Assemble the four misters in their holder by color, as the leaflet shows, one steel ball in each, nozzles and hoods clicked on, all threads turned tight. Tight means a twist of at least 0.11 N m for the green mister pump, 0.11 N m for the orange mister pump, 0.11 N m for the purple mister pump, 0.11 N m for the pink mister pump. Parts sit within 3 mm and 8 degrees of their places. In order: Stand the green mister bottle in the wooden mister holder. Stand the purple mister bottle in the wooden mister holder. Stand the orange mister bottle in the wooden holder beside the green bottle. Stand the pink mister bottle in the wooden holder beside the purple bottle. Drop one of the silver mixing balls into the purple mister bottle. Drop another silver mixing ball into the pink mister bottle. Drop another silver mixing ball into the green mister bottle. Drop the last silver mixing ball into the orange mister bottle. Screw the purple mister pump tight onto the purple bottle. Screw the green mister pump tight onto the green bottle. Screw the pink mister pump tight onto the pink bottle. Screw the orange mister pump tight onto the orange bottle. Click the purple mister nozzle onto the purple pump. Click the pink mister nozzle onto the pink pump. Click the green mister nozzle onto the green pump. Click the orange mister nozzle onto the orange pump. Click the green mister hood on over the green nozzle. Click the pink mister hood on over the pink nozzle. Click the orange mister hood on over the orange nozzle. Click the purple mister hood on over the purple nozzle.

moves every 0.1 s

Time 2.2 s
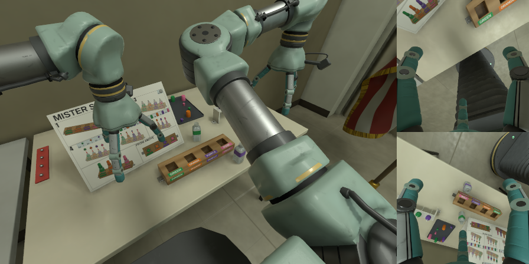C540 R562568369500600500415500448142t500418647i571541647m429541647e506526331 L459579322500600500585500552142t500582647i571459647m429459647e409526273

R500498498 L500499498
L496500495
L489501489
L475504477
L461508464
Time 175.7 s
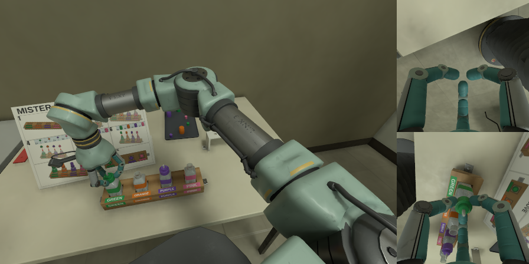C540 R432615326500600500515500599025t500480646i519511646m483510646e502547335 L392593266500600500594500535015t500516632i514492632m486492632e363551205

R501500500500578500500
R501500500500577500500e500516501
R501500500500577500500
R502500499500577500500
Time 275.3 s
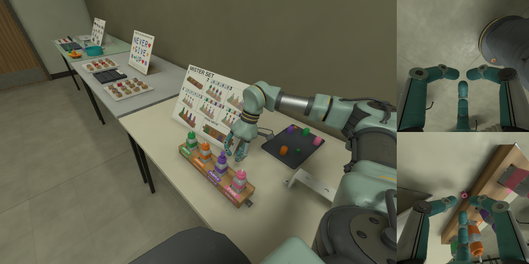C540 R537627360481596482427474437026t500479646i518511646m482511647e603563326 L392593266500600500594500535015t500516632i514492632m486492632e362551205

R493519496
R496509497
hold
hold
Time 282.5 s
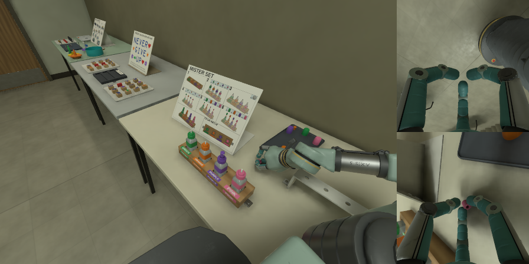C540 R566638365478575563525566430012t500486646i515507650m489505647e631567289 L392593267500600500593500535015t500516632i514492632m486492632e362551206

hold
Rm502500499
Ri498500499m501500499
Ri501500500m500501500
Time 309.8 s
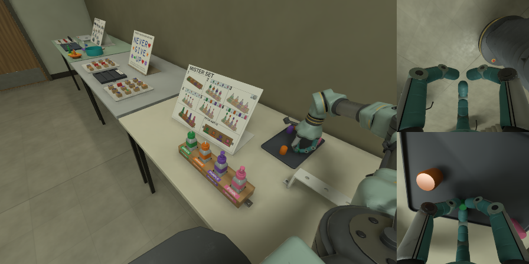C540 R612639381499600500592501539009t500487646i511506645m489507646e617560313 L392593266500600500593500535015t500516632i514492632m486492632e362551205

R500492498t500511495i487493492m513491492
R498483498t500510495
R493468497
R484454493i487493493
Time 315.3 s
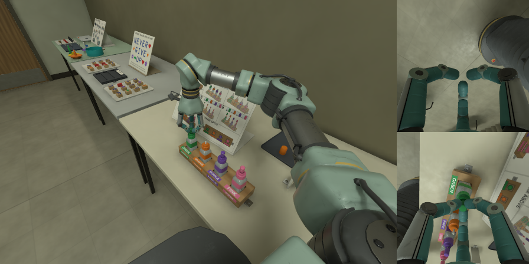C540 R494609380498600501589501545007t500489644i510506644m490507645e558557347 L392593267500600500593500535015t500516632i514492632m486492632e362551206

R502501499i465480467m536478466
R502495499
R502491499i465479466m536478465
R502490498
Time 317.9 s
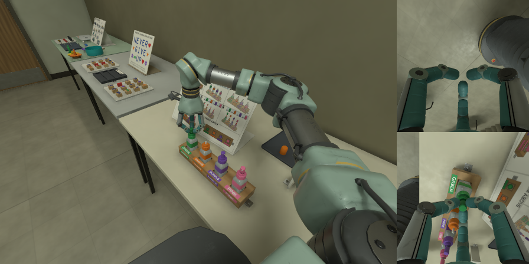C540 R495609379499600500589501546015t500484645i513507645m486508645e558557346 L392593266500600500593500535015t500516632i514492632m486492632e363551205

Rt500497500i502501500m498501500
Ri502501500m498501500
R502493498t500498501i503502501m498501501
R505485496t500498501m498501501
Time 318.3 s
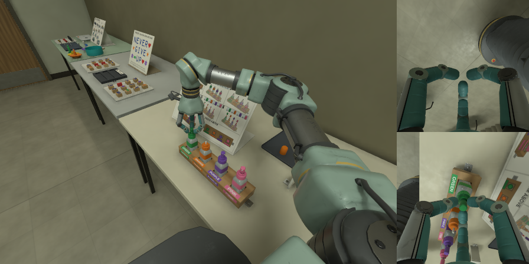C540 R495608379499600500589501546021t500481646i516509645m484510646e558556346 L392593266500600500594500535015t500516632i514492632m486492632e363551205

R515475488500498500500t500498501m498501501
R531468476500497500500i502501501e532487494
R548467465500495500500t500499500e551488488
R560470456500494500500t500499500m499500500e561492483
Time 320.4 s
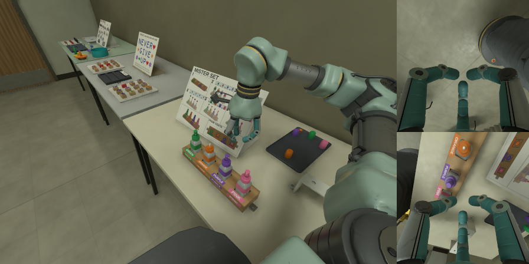C540 R534593351499600500582501558025t500479646i518510647m482510647e598551332 L391592267500600500593500536015t500516632i514492632m486492632e361551208

B550493533
B553492535
B552492534
B545493530
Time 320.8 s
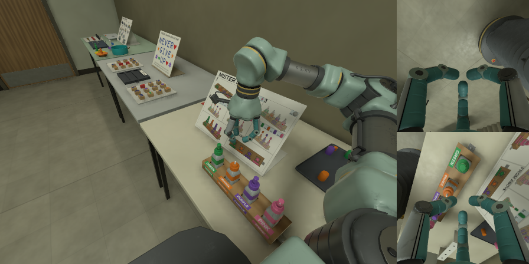C540 R534593349499600499582501558025t500479646i518510647m482510647e600551329 L392593266500600499594500535015t500516632i514492632m486492632e363551205

B536495524
B523497516
hold
hold
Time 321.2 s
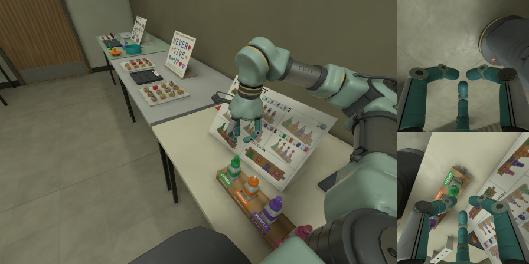C540 R535593348499600499582501558025t500479646i518510647m482510647e601551327 L393592265500600499594500535015t500516632i514492632m486492632e363550203

hold
hold
hold
hold
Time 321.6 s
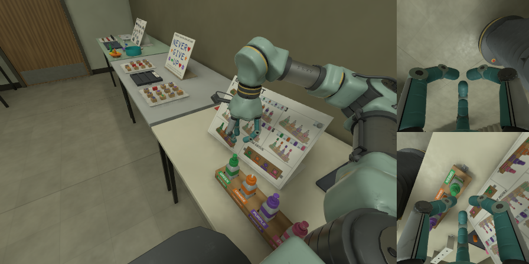C540 R534593350499600500582501558025t500479646i518510647m482510647e599551330 L392592266500600500593500535015t500516632i514492632m486492632e362551206

hold
hold
hold
hold
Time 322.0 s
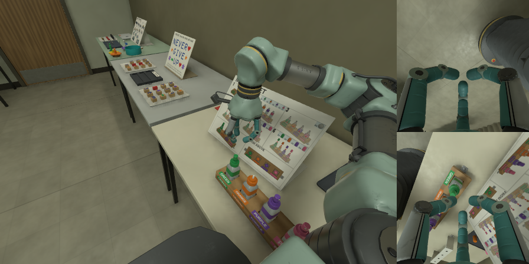C540 R534593349499600500582501558025t500479646i518510647m482510647e600551329 L392592266500600500594500535015t500516632i514492632m486492632e362551205

hold
hold
hold
B498498499
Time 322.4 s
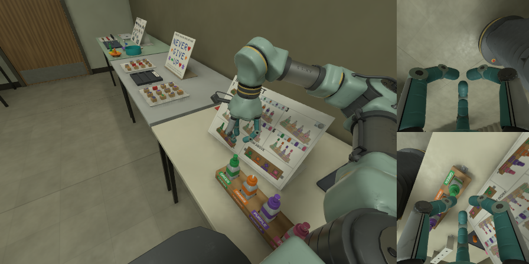C540 R534593350499600500582501558025t500479646i518510647m482510647e600551329 L392592266500600500593500535015t500516632i514492632m486492632e362551205

B496496497
hold
hold
hold
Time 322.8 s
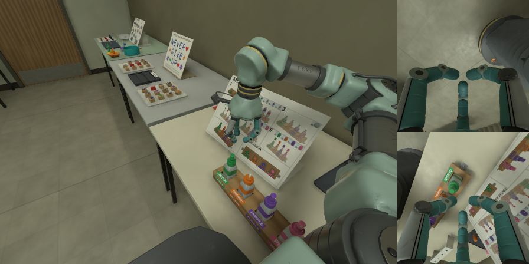C540 R534593349499600500582501558025t500479646i518510647m482510647e599551329 L392592266500600500593500535015t500516632i514492632m486492632e361551205

hold
hold
hold
hold
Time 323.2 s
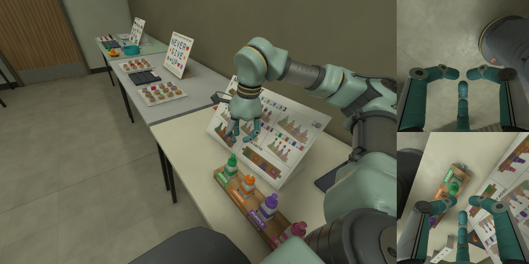C540 R534593349499600500582501558025t500479646i518510647m482510647e600551329 L392593266500600500594500535015t500516632i514492632m486492632e363551205

hold
hold
hold
R500489499500502500500t500499500
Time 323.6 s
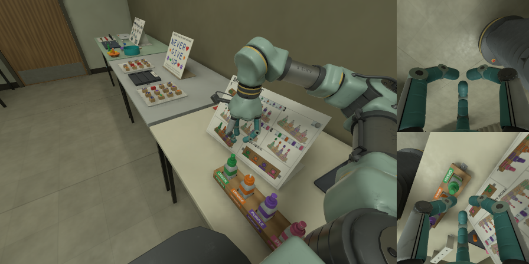C540 R534593350499600500582501558025t500479646i518510647m482510647e600551329 L392592266500600500593500535015t500516632i514492632m486492632e362551205

R503478498500505500500
R514463493500511500500
R529456487500516500500
R549468478500519500500
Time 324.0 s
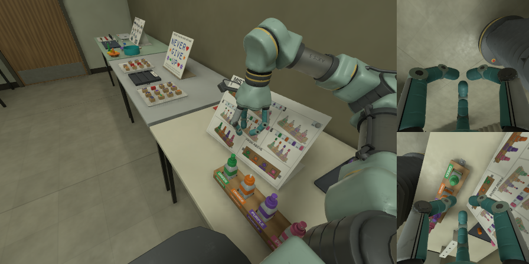C540 R539582347499600500588501547026t500478646i518510647m482510647e602548328 L392592266500600500594500535015t500516632i514492632m486492632e362551205

R565487472500521500500
R575504467500521500500
R579511466500521500500
R580514467500521500500
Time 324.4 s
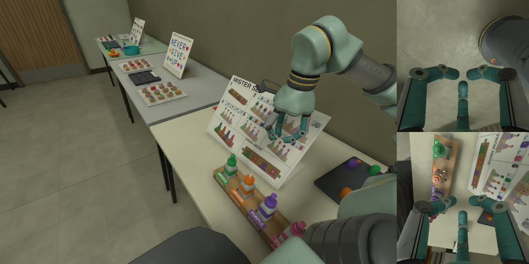C540 R563583338498600500597501525026t500478646i518510647m482510647e618552311 L392592266500600500593500535015t500516632i514492632m486492632e362551205

R580515470500521500500e545523426
R581516476499522499500e539511421 Le500499500
R582517484499522499500e532496421 Le500499500
R582518498500522499500e522486432
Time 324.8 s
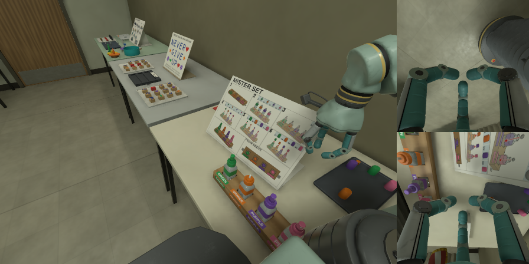C540 R589589331498600500600502501026t500478646i518510647m482510647e632558286 L392593267500600500594500535015t500516632i514492632m486492632e362551206

R580518511501521499500e513487451
R577519526502521497500e506493475
R574520535503521496500e501500496
R573521540505521495500e499504506
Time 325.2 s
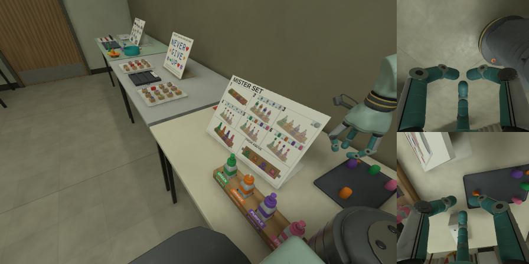C540 R614595339500600501597500477026t500478646i518510647m482510647e635554274 L392592267500600500593500536015t500516632i514492632m486492632e362551206

R573520540506521495500e498506512
R575519538507522495500e497507515
R575518535507522495500e496506520
R576518534506521496500e494506527
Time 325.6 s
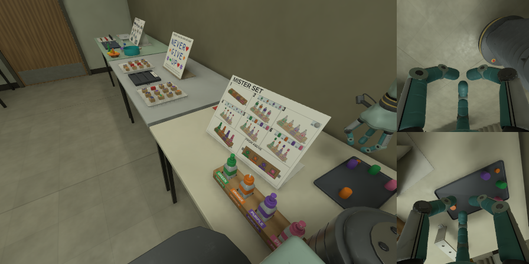C540 R639602351506600507589498454026t500478646i518510647m482510647e635556277 L392592267500600500593500535015t500516632i514492632m486492632e362550206

R575518532505520497500e490505534
R568520529504517498500e487505539 Le500500501
R560523526503514499500e484504544
R548530521502511500500
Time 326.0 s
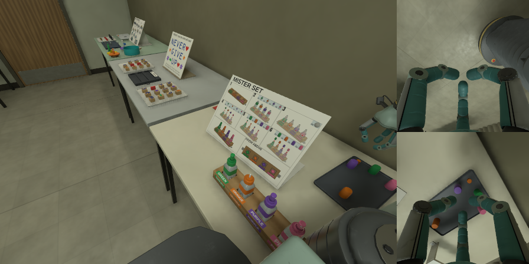C540 R661609361509599509578499438026t500478646i518510647m482510647e631557288 L392592267500600500593500535015t500516632i514492632m486492632e362550205

R534544515
R520554509501503499500
R510550505
R504538502
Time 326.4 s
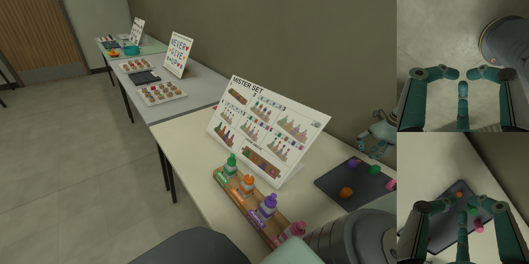C540 R669625364509599509576499435026t500478646i518510647m482510647e626559298 L392592266500600500593500535015t500516632i514492632m486492632e362550205

R501520501
hold
R499501500
hold
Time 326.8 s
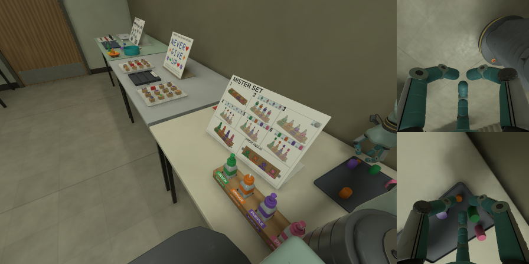C540 R669629364510599509576499435026t500478646i518510647m482510647e626560300 L392592266500600500593500535015t500516632i514492632m486492632e362550205

R499498499
hold
R497503499
R494512499
R493521499
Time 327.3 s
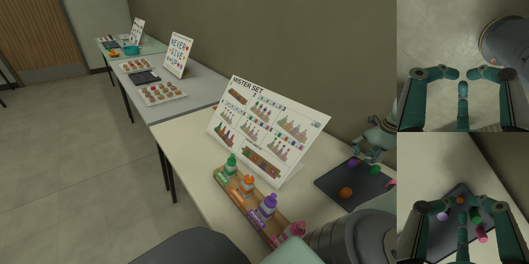C540 R668632364510599509576499435026t500478646i518510647m482510647e626561300 L392592266500600500593500535015t500516632i514492632m486492632e362550205

R494524499
R497519499
R500510499
hold
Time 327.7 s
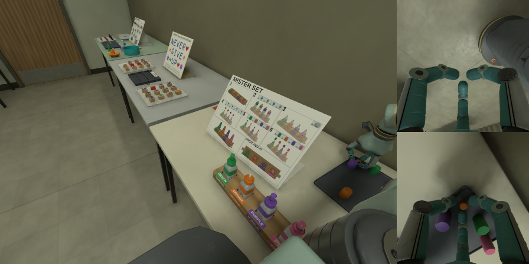C540 R667638364510599509576499435026t500479646i518510647m482510647e625561301 L392592266500600500593500535015t500516632i514492632m486492632e362550205

R500499499
hold
hold
Rt500504500i496498500m504498500
hold
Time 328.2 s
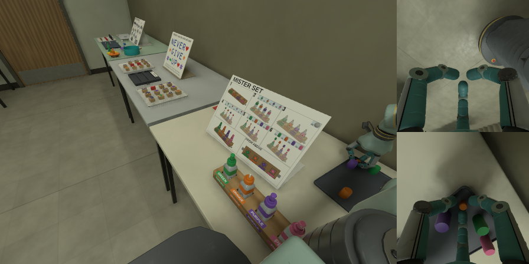C540 R667638364510599510576499435024t500480646i518510647m483510647e624561302 L392592266500600500593500535015t500516632i514492632m486492632e362550205

Rt500504500i495498500m504498500
Rt500504500i495497500m504497500
R499498498t500504500m504498500
Rt500501500i499499499m501500499
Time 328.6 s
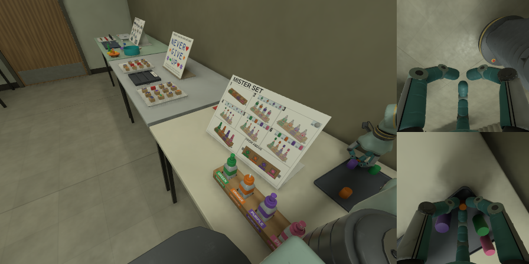C540 R667638365510599509576499435013t500485646i513507647m487507647e624561302 L392592266500600500594500535015t500516632i514492632m486492632e362550205

Rt500503498i494497496m506497496
Rt500509495i486492491m514492491
Rt500515492i479489487m520488487
Ri481489487
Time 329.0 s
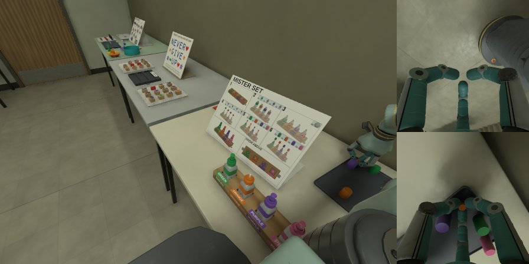C540 R667638364510599509576499435009t500487645i511506645m489506645e625561302 L392592266500600500593500535015t500516632i514492632m486492632e362550205

R499497498i481490488m519490488
R499491499m519491488
R499482499
R499466499500498500500
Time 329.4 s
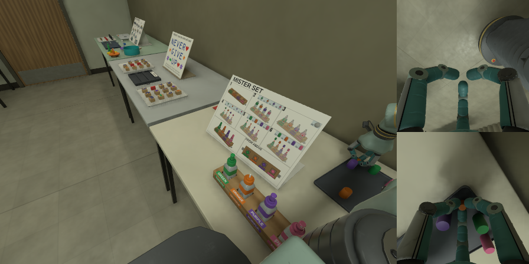C540 R667637365510599510576499435009t500487645i511505645m489506645e625561301 L392592266500600500593500535015t500516632i514492632m486492632e362550205

R497450497500496500500
R489437493499494500500
R479431489499493499500e513491470
R464437483499493499500e516493464
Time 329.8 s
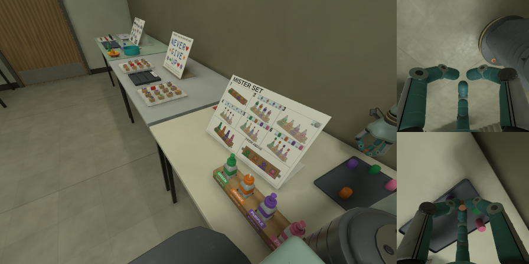C540 R664620363509599509579499439009t500487645i511505645m489506645e628558294 L392592266500600500593500535015t500516632i514492632m486492632e362550205

R452447479500493499500e516495461
R440461474499493500500e514495462
R432470470497492501500e511496467
R426476467496492503500
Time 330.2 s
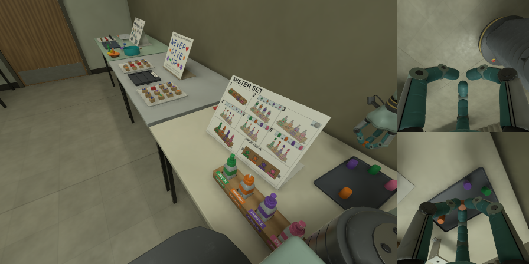C540 R647605356509599510584497446009t500487645i511505645m489506645e633557282 L392592267500600500594500535015t500516632i514492632m486492632e362551206

R425479465495492504500
R425479462494492505500e504495484
R426479460494492506500e502496489
R428478458494492506500e502498491
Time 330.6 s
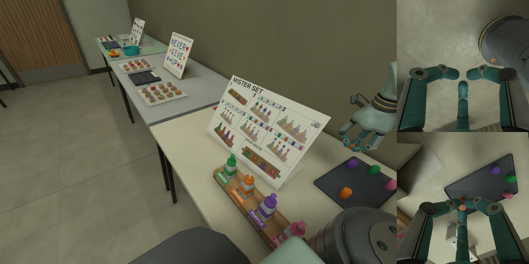C540 R624598345505600505588498453009t500487645i511505645m489506645e635556275 L392593267500600500593500535015t500516632i514492632m486492632e362551206

R429478456495492506500e501497494
R429478458496492505500e499498503
R426478461497491503500
R423478469498491502500
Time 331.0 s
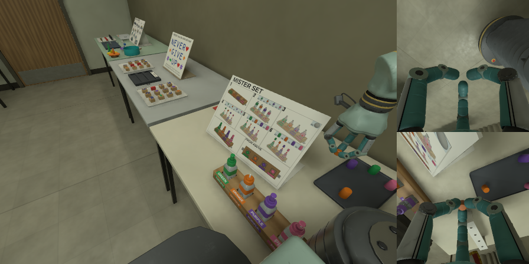C540 R601591332500600502592501461009t500487645i511505645m489506645e635555274 L392592267500600500594500535015t500516632i514492632m486492632e362551206

R420479475498491501500
R419480483498492501500
R418480489499492501500
R417481494499492501500
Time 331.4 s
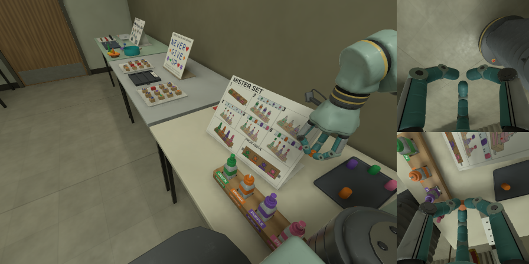C540 R576585326500600501595500470009t500487645i511505645m489506645e630553291 L392593267500600500593500535015t500516632i514492632m486492632e362551206

R417484497499492501500
R421498499499493501500
R427517500
R446540499
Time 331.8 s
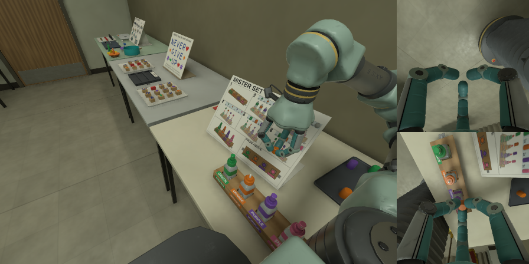C540 R550583326500600501597500478009t500487645i511505645m489506645e614553317 L392593266500600499594500535015t500516632i514492632m486492632e362551205

R466556498
R485555497
R496545497
R500527498
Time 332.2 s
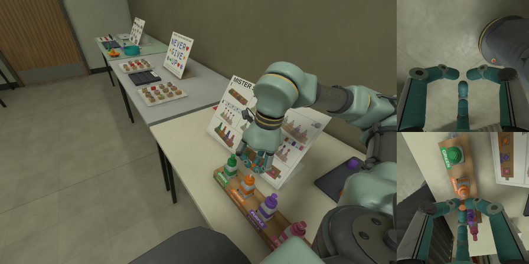C540 R541600325499600500598500478009t500487645i511505645m489506645e609558322 L392592266500600500594500535015t500516632i514492632m486492632e362551205

hold
hold
Ri482490488m520492488
hold
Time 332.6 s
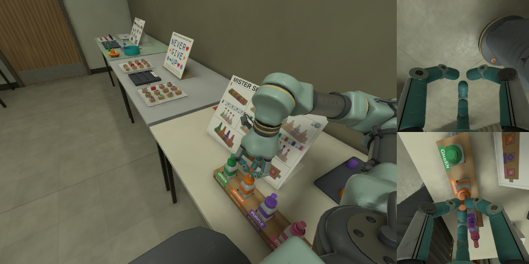C540 R541604325499600500598501478009t500487645i511505645m489506645e610559321 L392593266500600500593500535015t500516632i514492632m486492632e362551205

hold
R502502500
R503506501
R503508501
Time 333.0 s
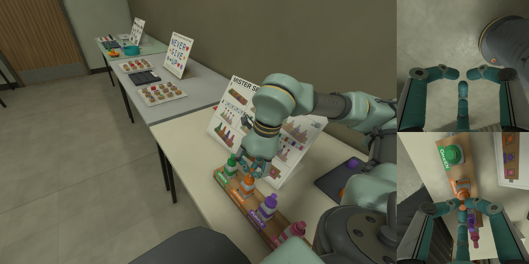C540 R541604326499600500598501478009t500487645i511505645m489506645e611559320 L392593266500600500593500535015t500516632i514492632m486492632e362551205

R502508500
R500505499
hold
hold
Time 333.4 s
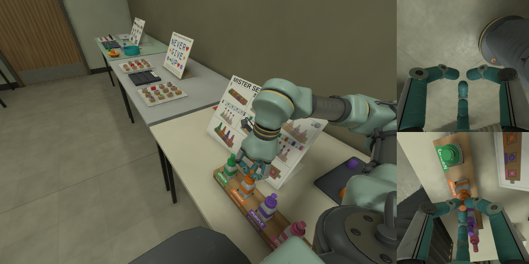C540 R542607326499600500598501478009t500487645i511505645m489506645e611560320 L392593266500600500594500535015t500516632i514492632m486492632e362551205

hold
hold
hold
hold
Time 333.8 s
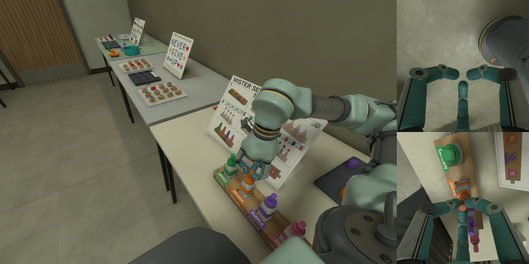C540 R542607326499600500598501478009t500487645i511505645m489506645e611560320 L392593266500600500593500535015t500516632i514492632m486492632e362551205

R501497500t500513492i481492488m519490488
R501494500
R501491500
R500489499
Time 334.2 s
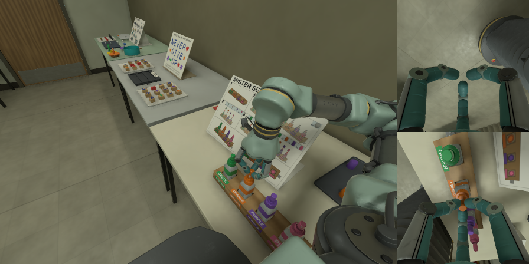C540 R542606326499600500598501478009t500488644i511505645m489506645e611559320 L392593266500600500593500535015t500516632i514492632m486492632e362551205

hold
hold
hold
hold
R500502499
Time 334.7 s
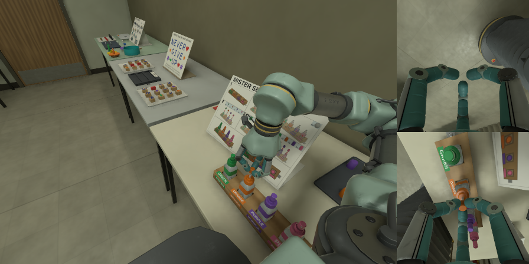C540 R542604326499600500598501478009t500488644i511505645m489506645e611559320 L392593266500600500594500535015t500516632i514492632m486492632e362551205

R500506498
R500509498
R500509498
hold
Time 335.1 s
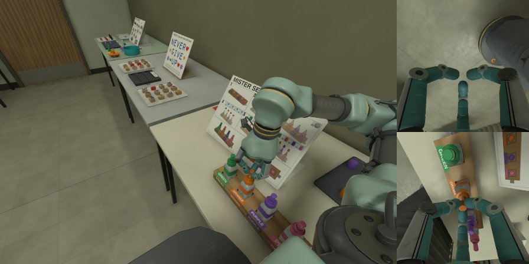C540 R542606326499600500598501478009t500488644i511505645m489506645e611560320 L392593266500600500594500535015t500516632i514492632m486492632e362551205

hold
hold
Rt500516491i476489484m524487483
R500501500t500527481i465482468m535481467
R500503499t500531476i460479459m539478459
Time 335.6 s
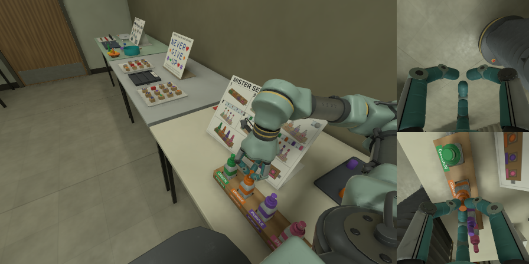C540 R541607326499600500598501478008t500488644i511505645m489506645e611560320 L392593266500600500593500535015t500516632i514492632m486492632e362551205

R500506499
R500509499i460479458m540478458
R501512499t500531476i459478456m541477456
R501515499t500531475i458477453m542476453
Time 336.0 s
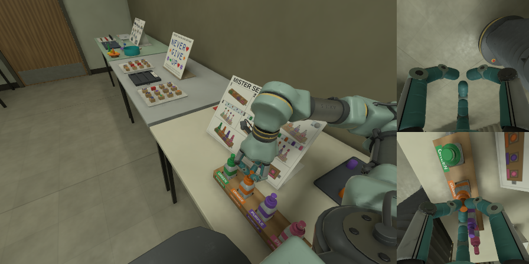C540 R541608326499600501598501478007t500490643i510506645m489507644e611560320 L392593267500600500593500535015t500516632i514492632m486492632e362551206

R501515499t500532473i458476451m541476452
R501513499
Rt500532474
hold
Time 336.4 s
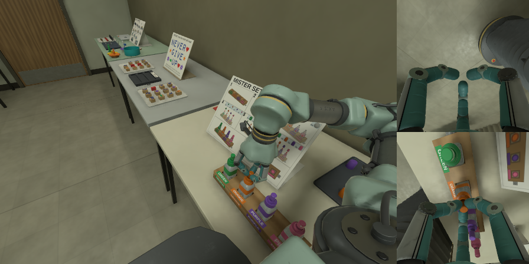C540 R541609327499600501597502478007t500490642i511506644m490507644e612561320 L392593267500600500593500535015t500516632i514492632m486492632e362551206

hold
R501506499
R501500499
R501494499
R501490499
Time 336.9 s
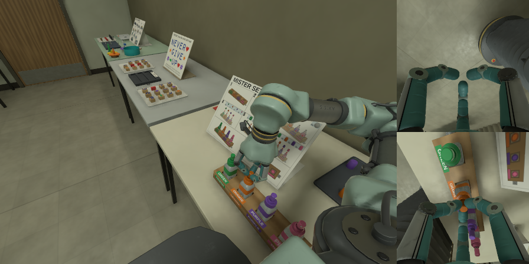C540 R541609326499600500598501478007t500490643i511505645m490507644e611560320 L392593267500600500593500535015t500516632i514492632m486492632e362551206

R501489499
hold
hold
hold
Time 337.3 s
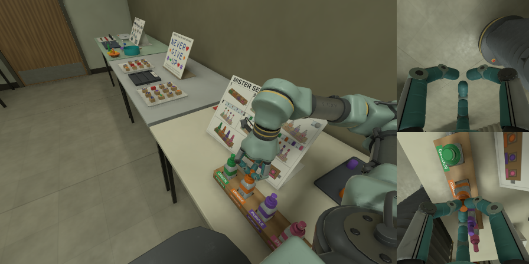C540 R541606326499600500598501478007t500490643i511505645m490506644e611560320 L392592266500600500594500535015t500516632i514492632m486492632e362551205

hold
hold
hold
hold
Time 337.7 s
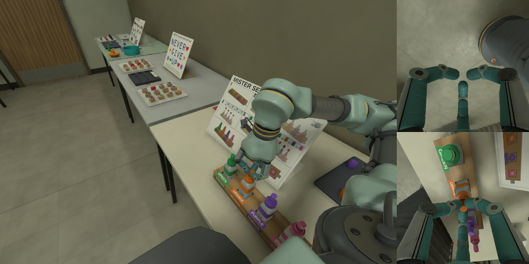C540 R541606326499600500598501478007t500490643i511505645m490506644e611560320 L392592266500600500593500535015t500516632i514492632m486492632e362551205

hold
hold
hold
hold
